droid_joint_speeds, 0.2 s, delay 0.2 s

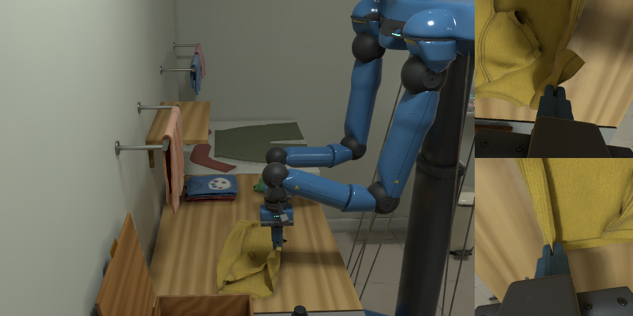R joints -19 -1 100 2 -102 -58, 396 -97 47, -6 1 -100, 98 -21 -6, 3. L joints -3 5 105 0 -113 -93, 450 196 114, -5 0 -100, -99 10 5, 4. Torso joints 756. Base. Camera 663 1422 901, -7 -92 -38, -100 8 -1

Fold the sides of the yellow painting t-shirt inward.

[0.06, 0.09, -0.14, 0.04, -0.04, -0.05, 0.98, -0.04, 0.21, -0.38, -0.03, 0.09, -0.32, 0.99, 0.000, 0.000, 0.000, 0.00]
